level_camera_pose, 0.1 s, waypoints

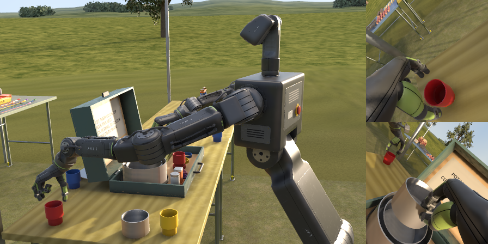R -123 471 1564, -39 91 -13, -86 -41 -29, 0, tips 15 38 124, 24 51 126, 7 53 126, -10 42 56, -22 42 51. L -471 567 1210, 0 100 0, 98 0 -20, 76, tips 15 -1 124, 24 -92 126, 6 -92 125, -10 -40 66, -21 -39 59. Base. Camera 668, 0 24 97, 100 2 0
R469618641461591487414459471000t500500500i500500500m500500500r500500500l500500500 L382642553500600500598500480076t500500500i500500500m500500500r500500500l500500500 B500500500

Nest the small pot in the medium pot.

R470622643461591487413459471000t501514494i498491497m499491495r500499501 L382642552500600500598500480075r500499499
